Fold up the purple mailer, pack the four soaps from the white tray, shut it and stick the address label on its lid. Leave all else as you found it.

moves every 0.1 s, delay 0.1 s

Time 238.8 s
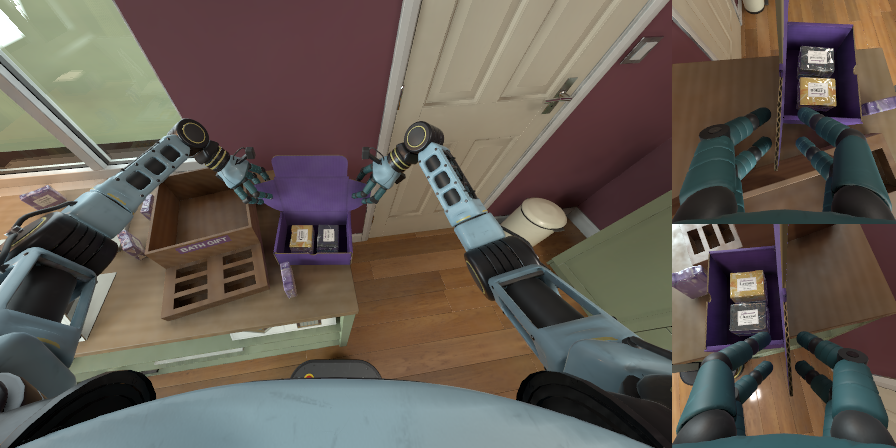C555 R517622364443582504508500600026t519479631i519521631m481521631r481479631e571592289 L447622364557582502504500400027t519522632i519479631m481478631r481522631e400573287 E500554

Rt500505500i500494500m500495500 Lt500494499r500495500
Rt500505500i500494500m500495500r500505500 Lt500494500i500506500m500505500r500495500
Rt500505500i500494500m500495500r500505500 Lt500494500i500506500m500505500r500495500
Rt500505500i500494500m500495500r500505500 Lt500495500i500506500r500495500
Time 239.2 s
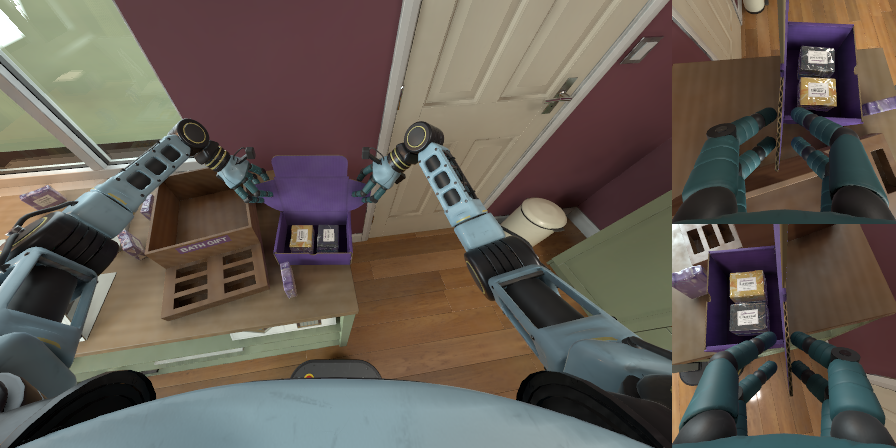C555 R517622364443582504508500600012t519486631i519514631m481514631r481485631e571592289 L447622364557582502504500400012t519514631i519486631m481484631r481516631e400573287 E500554

Rt500505500i500494500m500495500r500505500 Lt500494500i500506500m500505500r500495500
Rt500505500i500494500m500500499r500505500 Lt500494500i500506500m500505500r500495500
Rt500505500i500495500m500501500r500505500 Lt500494500i500506500r500495500
Rt500501500i500499499r500505500 Lt500499499i500501499m500505500r500495500
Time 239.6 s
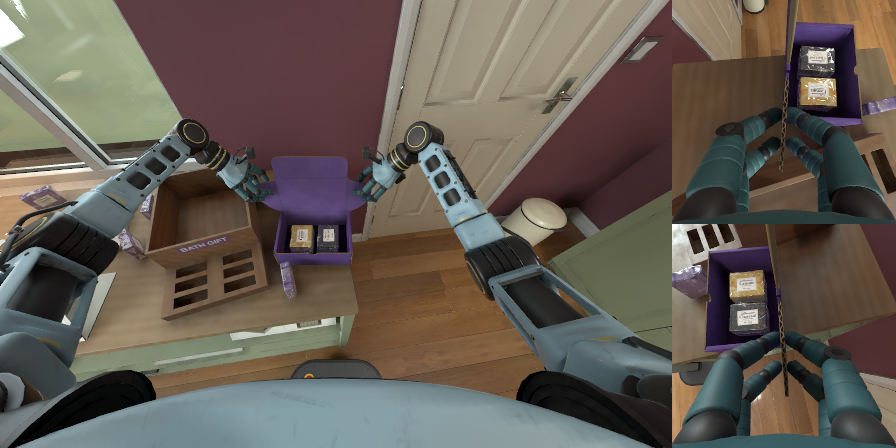C555 R517622364443582505508500600001t519491631i519508632m481511631r481491631e571592289 L447622364557582502504500400000t519508632i519491632m481489631r481510631e400573287 E500554

Rt500502499i500496498m500498499r500501499 Lt500497499i500503499m500501500r500499500
Rt500507497i500487494m500490496r500508496 L501500499500499500500t500492496i500512494m500509496r500492496
Rt500512494i500479490m500482492r500515492 Lt500486493i500520490m500516491r500484491
Rt500515492i500475486m500479489r500519489 L500499498t500483491i500524486m500521488r500479488
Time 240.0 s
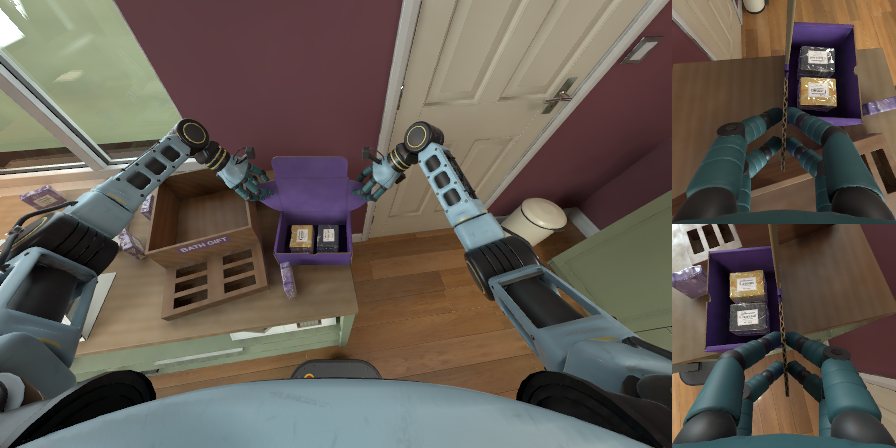C555 R517622364443582505508500600000t519493631i519507631m481510630r481494630e571592289 L447622364557582502504500400000t519507632i519493631m481491631r481507631e400573287 E500554

R501499498500501500500m500481490 Li500523487m500520489r500481489
R500499497500504500500 L500499497500496500500
R500499495500508500500i500477487 L501499495500492500500
R499499493500514500500 L501499493500486500500
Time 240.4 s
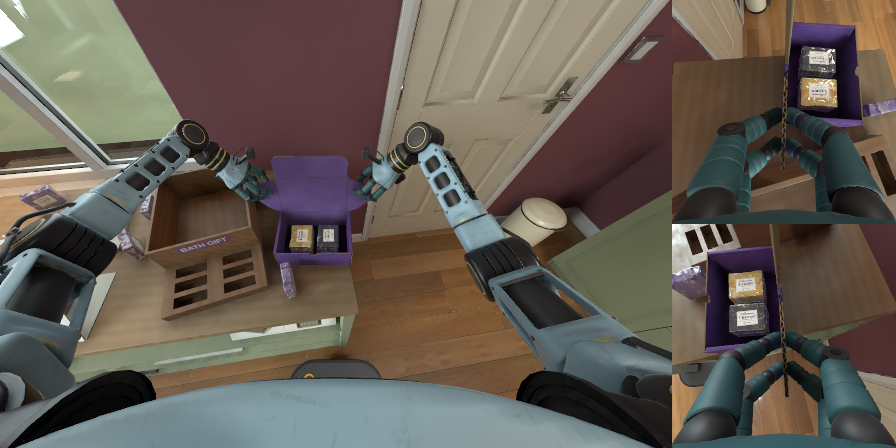C555 R517623363443582506511500599000t519493631i519506631m481509630r481495630e571592288 L447622364557582503506500400000t519506631i519493631m481492630r481506630e399574287 E500554

R499498491501518500500 L502499491501481500500
R498498490501522500500 L502499490501478500500
R498498489500523501500 L503499489500476500500
R497499490500524501500 L503499489500475500500
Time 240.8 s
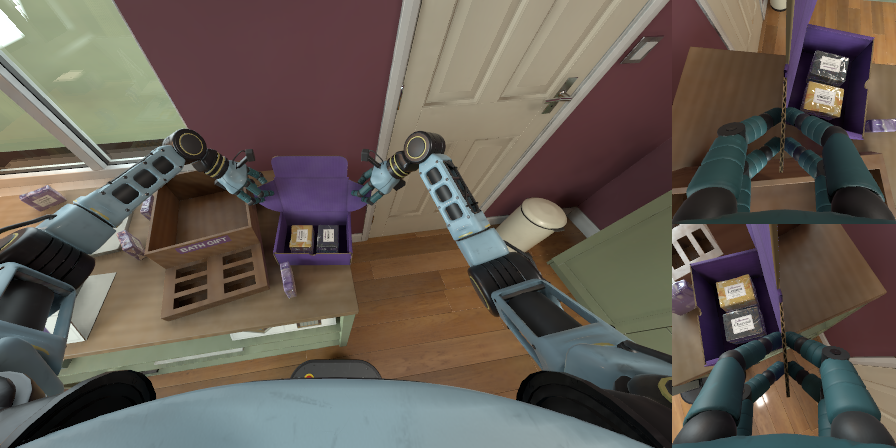C555 R517622362446582518530500595000t518493631i519506631m481509630r481495630e573597284 L448622362555582515526500404000t519506631i519493631m481492630r481505630e393574281 E500554

R496499490500524501500 L504499489500475500500
R495499491500524500500 L505499490500475500500e487495486
R495499491500524500500 L506499490500475500500e489494488
R494499491500524500500 L507499491500475499500e491493491
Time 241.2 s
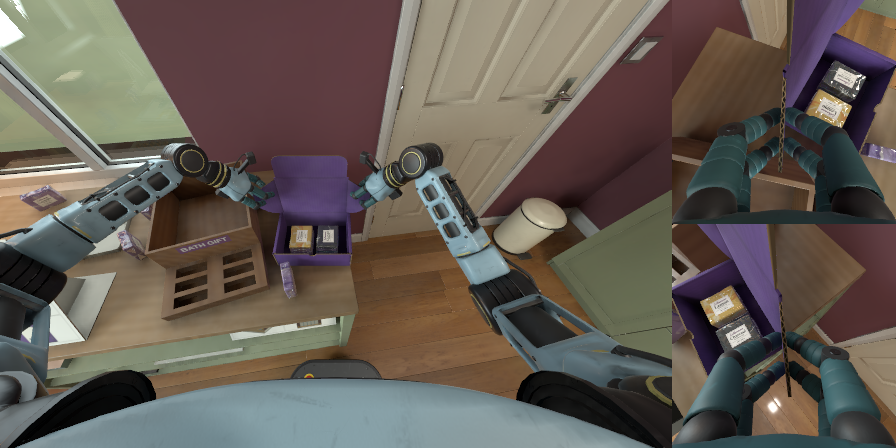C555 R516623360451582530552500586000t518493631i519506631m481509630r481495629e574603278 L448622360549582528549501413000t519506631i519493631m481492630r481505630e387573275 E500554

R494499492500525500500 L507499491500475499500e494496493
R494499492500525501500 L508499492500475499500
R493499493500524501500 L508499492500475500500
R493499493501524500500 L509499493500475500500r500483491
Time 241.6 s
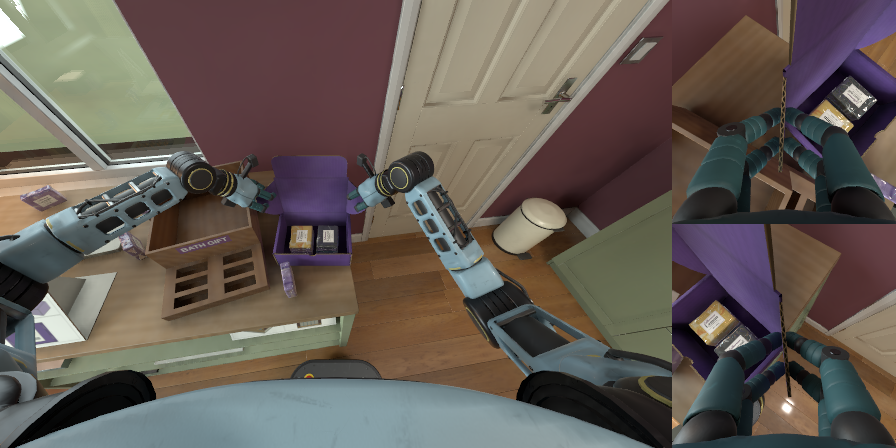C555 R514623357462582543575500566000t518493631i519506631m481509630r481495629e573607274 L450623357539582542574500432000t519506631i519493631m481492630r481505630e385572272 E500554

R492499494500524500500 L509499494500475500500
R492499494500525500500 L510499494500475499500
R491499495500524500500 L510499495500475499500
R491499495501524500500 L510500495501475499500
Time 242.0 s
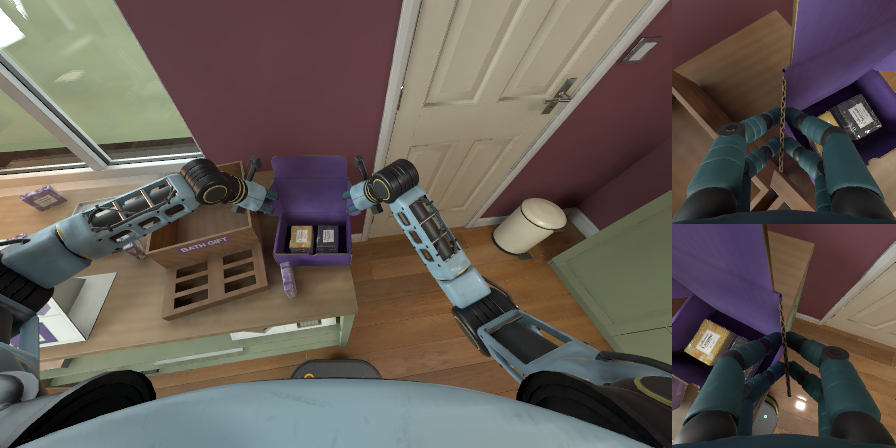C555 R512623356475582552590500543000t518493631i519506631m481509630r481495629e568609271 L452623356526582551589500455000t519506631i519493631m481492630r481505630e385573272 E500554

R491500495502524500500 L511500495501475500500
R491500494503524501500e480503498 L511500495502475500500
R491500494504524501500 L511500495503475500500
R491501495504524501500 L511501495504475499500e518512514
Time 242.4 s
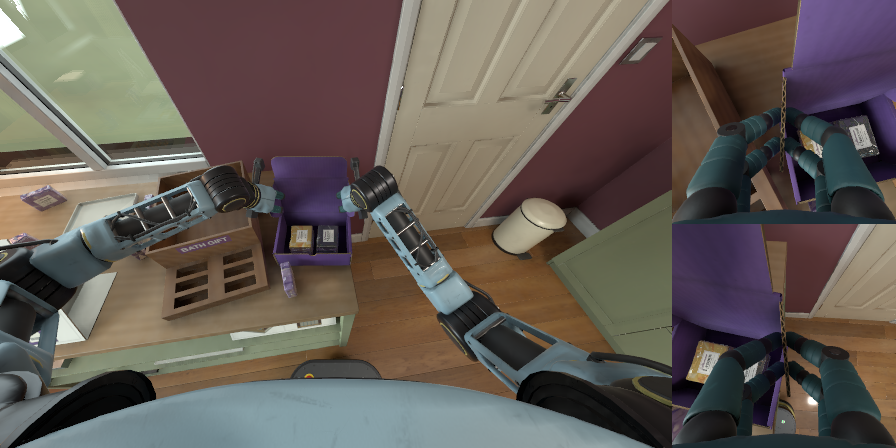C555 R510623355490581558598500518000t518493631i519506631m481509630r481495629e561611270 L455623355511581557598500481000t519506631i519493631m481492630r481505630e389577275 E500554

R491502494506523501500 L510502495505476499500e518513513
R494505490511517501500 L508504491510481499500e513518502
R497509485517511501500i500477486r500517491 L506508486516488499500e506524489
R499512482521505500500 L504511483521494500500e500528477
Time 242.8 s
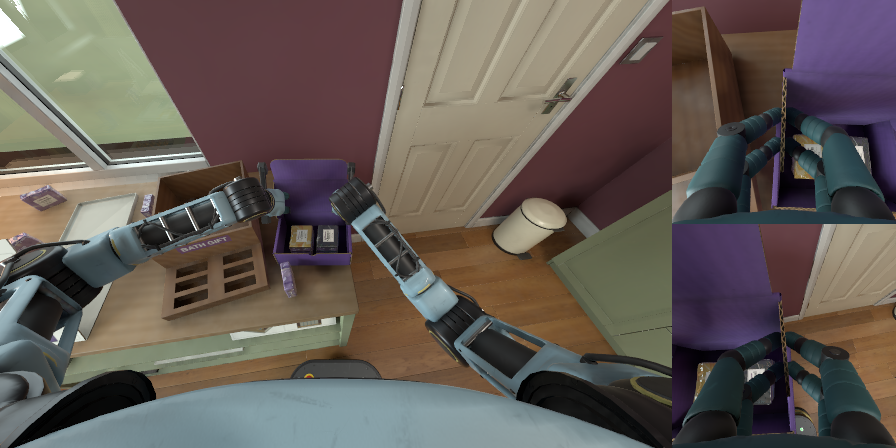C555 R508623353503576565600501494000t518493631i519506631m481509630r481495629e555612268 L457623353497577564600499506000t519506631i519493631m481492630r481505630e394581278 E500554

R500514480523502500500 L502513481523497500500e497529470
R500516481524500500500 L502515481524499500500e499531465
R500517483524499500500 L502516482525500500500e504538456
R500518484524499500500 L502517484524500500500e511544447
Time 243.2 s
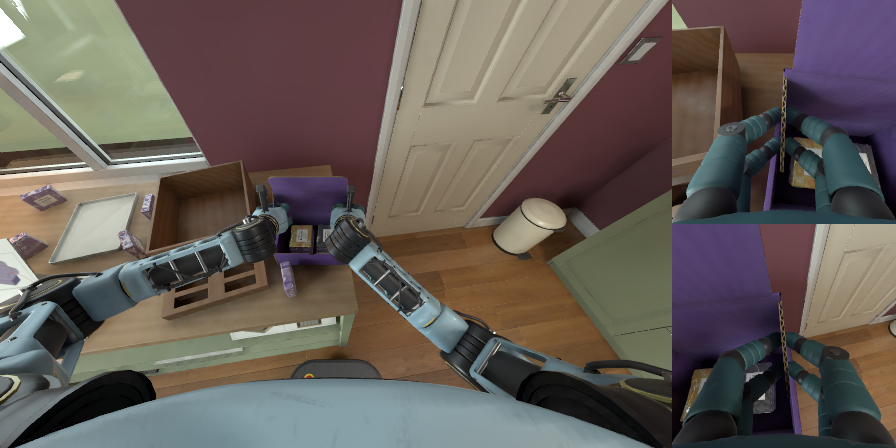C555 R507627348505557582600503491000t518493631i519506631m481509630r481495629e561617259 L458627348495558581600496509000t519506631i519493631m481492630r481505630e393590270 E500554

R500518486522499500500e514506471 L502517485523500501500e518546440
R500515489518499500500e507505474 L501514488518500501500i500524486e521540444
R500511492513499500500e501504478 L500511490514499502500e520530454
R500507495 L500507493e514518470
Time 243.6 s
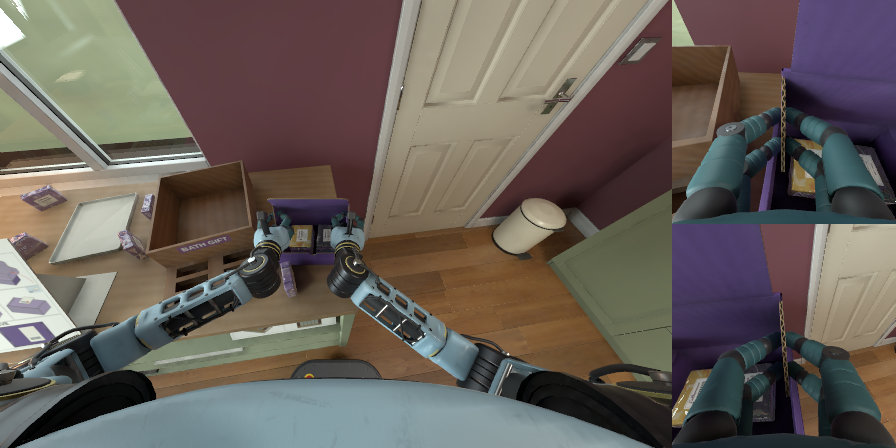C555 R507631344505537593600505493000t518493631i519506631m481509630r481495630e566619250 L458631344495538593600494507000t519506631i519492631m481492630r481506630e397603253 E500554

hold
R500502498502500499500
hold
L500501499
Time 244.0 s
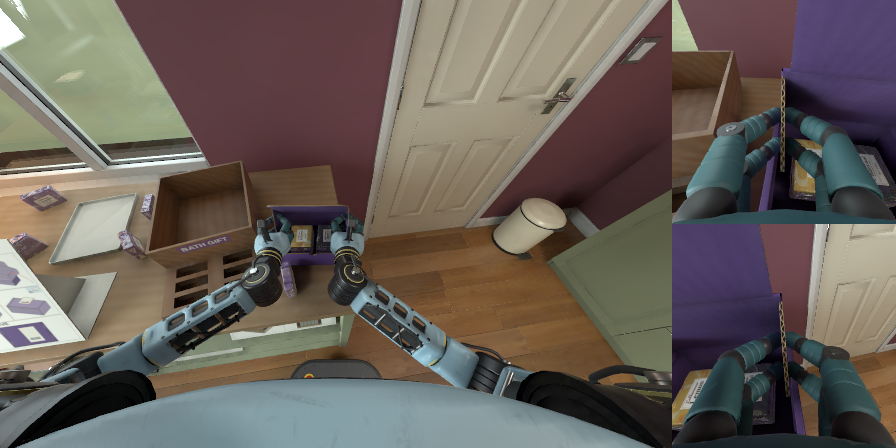C555 R507632343505533594600506493000t518493631i519506631m481509630r481495630e566619246 L458632343494533594600494508000t519506631i519492631m481492630r481506630e400607246 E500554

hold
Rt500507497i500487494m500490496r500509496
Rt500501500i500500499m500501500r500501500
Rt500498500i500502500m500502500r500498500
R501501500t500496500i500504500m500504500r500496500
R501501500t500493500i500507499m500505500r500492500
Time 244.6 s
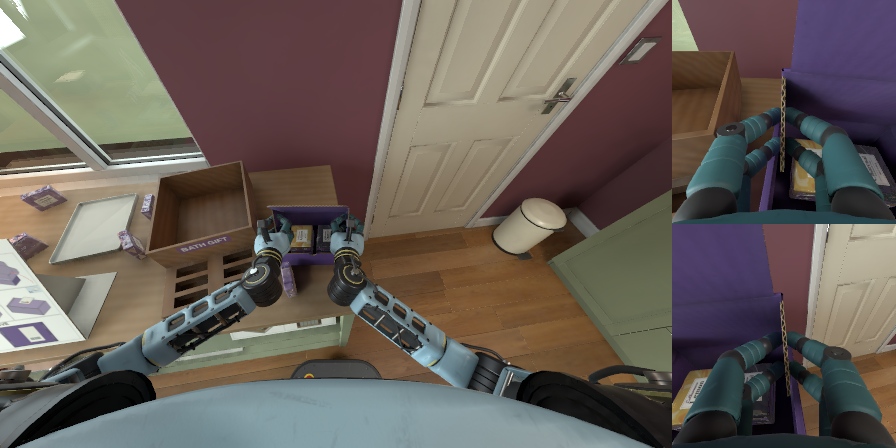C555 R507632343505533594600505493001t518492631i519509632m481511631r481495630e566619246 L458632343494533594600495508000t519506631i519493631m481492630r481506630e400608245 E500554

Ri500507499m500506500
Ri500505499m500505500r500494501
Ri500501500m500501500
R501498493500499500500m500498500
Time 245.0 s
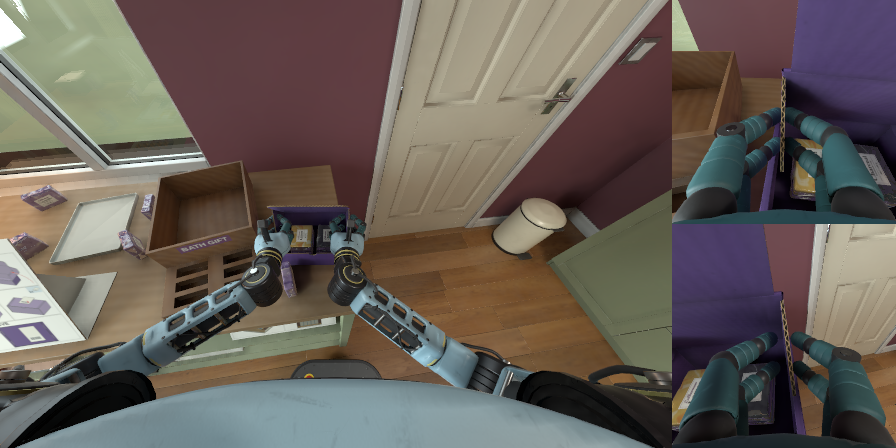C555 R507633344505533594600505493014t518486631i519515631m481517631r481487630e566619246 L458632343494533594600495508000t519506631i519493631m481492630r481506630e400608246 E500554

R502494484500497499500
R503488470500495496500t500493500i500507500m500505500r500492500
R505482459500491494500i500507500 Lt499485493i500525485m500520489r500484491
R507479458500488491500e534494482
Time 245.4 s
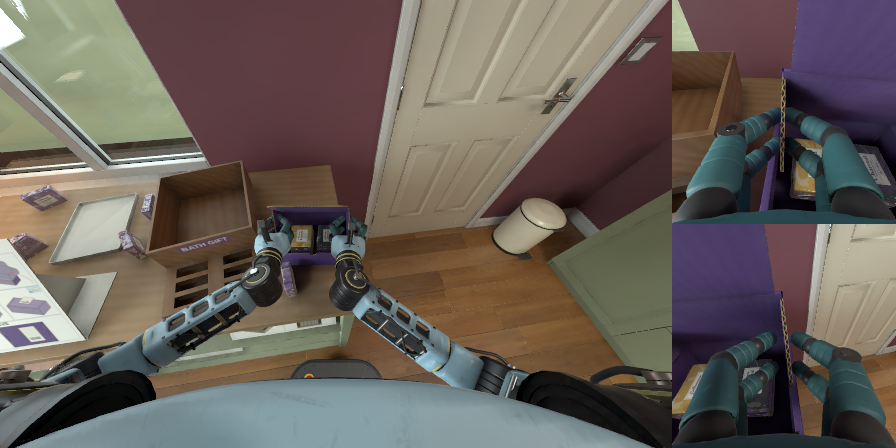C555 R507631340503533594600504496016t518484631i519516631m481517631r481485631e568619243 L458632343494533594600495508000t519506631i519493631m481492630r481506630e400608246 E500554

R508479468501484489500
R508480481502482488500
R508482489502480487500
R508482492503480487500
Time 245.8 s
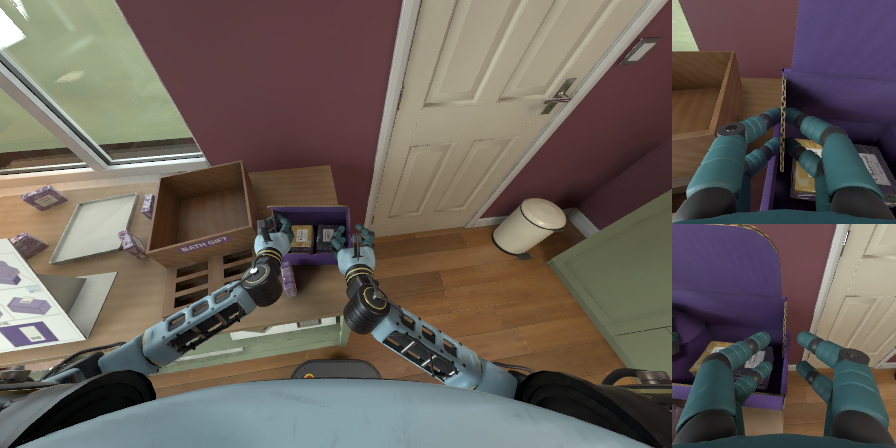C555 R509626329493533594599495509028t518478631i519522631m481522631r481478631e580617239 L458632344494533594600495508000t519506631i519493631m481492630r481506630e400608246 E500554

R508482493503480487500
R507482493503479487500
R508481492503479487500e541472516
R508482492503479487500e540468517
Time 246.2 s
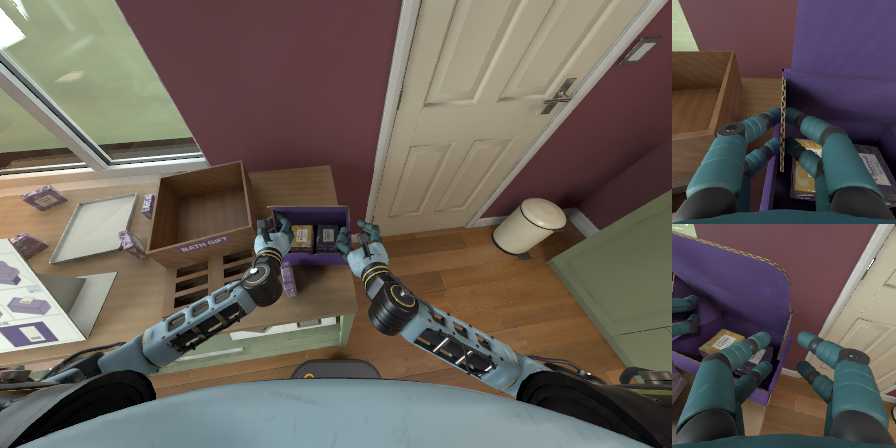C555 R511619326475532591592478533028t518478631i519522631m481522631r481478631e592611242 L458632343494533594600495508000t519506631i519493631m481492630r481506630e400608246 E500554

R507482493502480487500
R506483494503481489500
R503486496504483492500
R502488498506485495500
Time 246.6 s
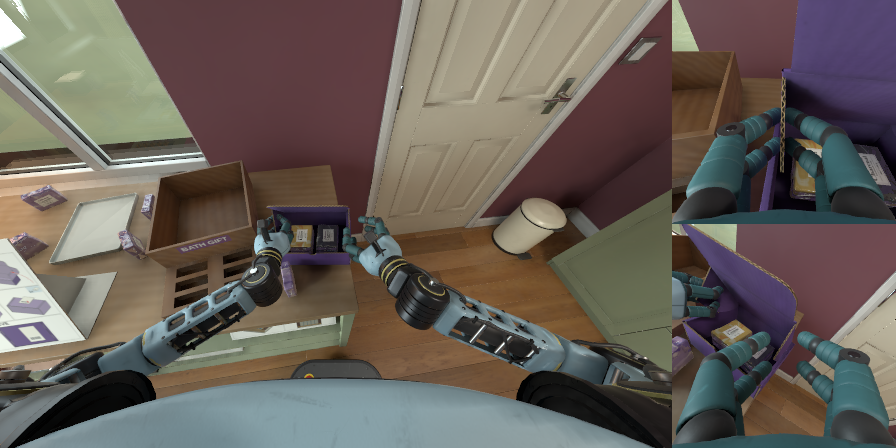C555 R513613324460535585578464552028t518478631i519522631m481522631r481478631e605601247 L458632343494533594600495508000t519506631i519493631m481492630r481506630e400608246 E500554

R500490499506486497500
R500490499505486497500
R499490500503487496500
R497490501501487494500
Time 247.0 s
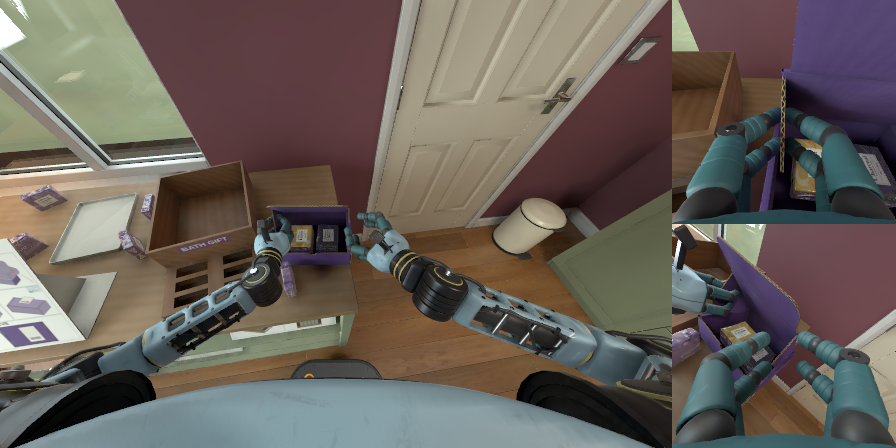C555 R513610324448532579566457561028t518478631i519522631m481522631r481478631e611593249 L458632343494533594600495508000t519506631i519493631m481492630r481506630e400608246 E500554

R496490501500487493500
R495489502499487491500
R494486503499486488500
R492483503500486485500
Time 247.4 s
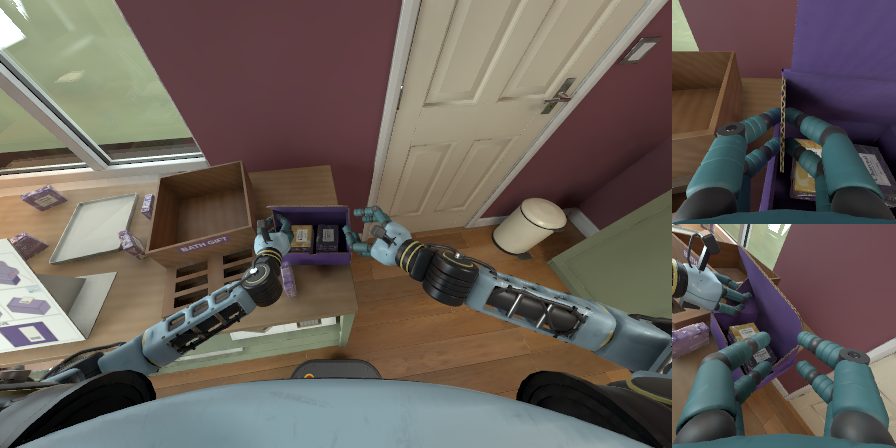C555 R511607324439536571553452570028t518478631i519522631m481522631r481478631e614586254 L458632343494533594600495508000t519506631i519493631m481492630r481506630e400608246 E500554

R491482503502486483500
R490482503503485483500
R490482503503483485500
R490481503503481486500e497475525
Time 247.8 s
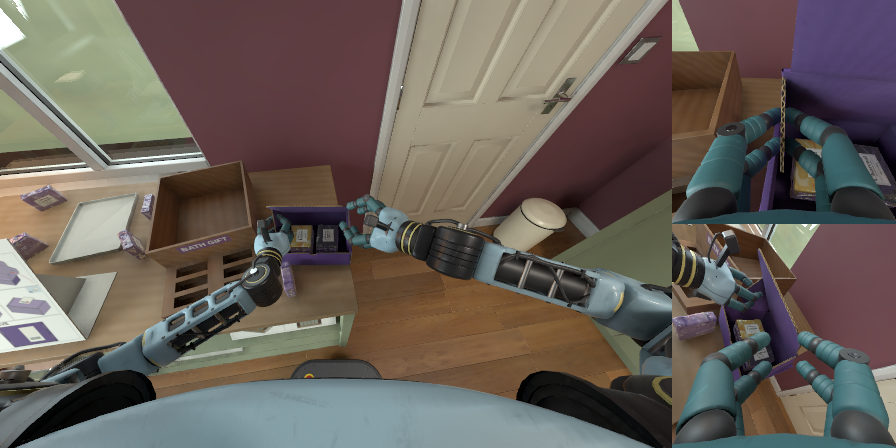C555 R508602325437546562533444576028t518478631i519522631m481522631r481478631e614579263 L458632343494533594600495508000t519506631i519493631m481492630r481506630e400608246 E500554

R491482503502481488500e497475523
R492484503502483489500
R494487502501487492500 Lt500485492r500484492
R496491500501491495500
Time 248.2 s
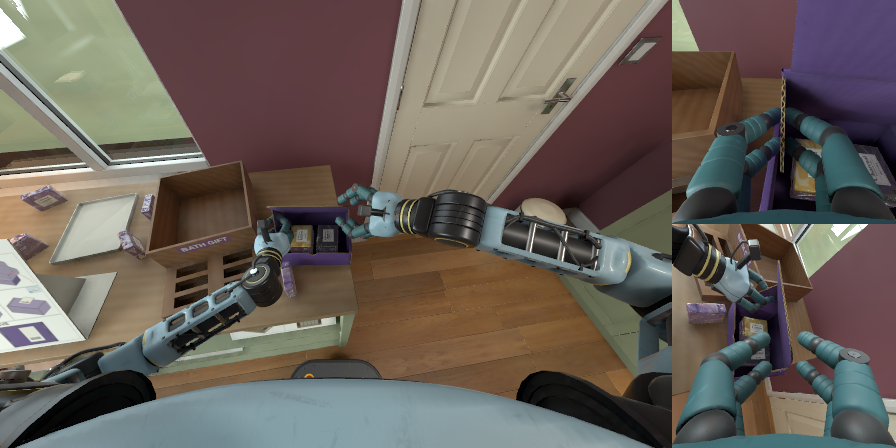C555 R505596326433554550508438578028t518478631i519522631m481522631r481478631e613572270 L458632343494533594600495508000t519506631i519493631m481492630r481506630e400608246 E500554

hold
hold
hold
hold
